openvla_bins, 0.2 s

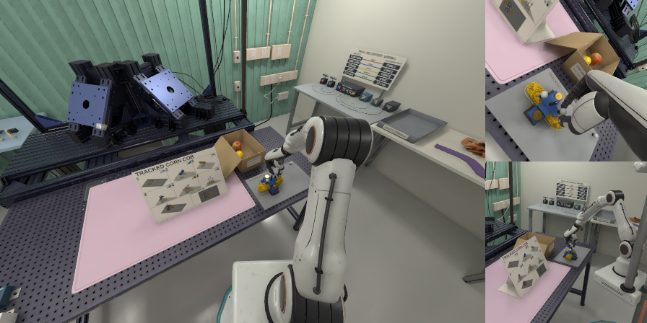R 195 70 969, 22 76 61, -70 -31 64, 8, tips 16 44 176, 24 81 178, 9 64 89, -13 61 79, -32 59 72. Base. Camera 848, 0 -71 -71

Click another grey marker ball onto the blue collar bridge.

128 128 128 128 128 128 39 131 120 128 127 139 128 128 126 133 127 126 133 129 126 132 128 128 128
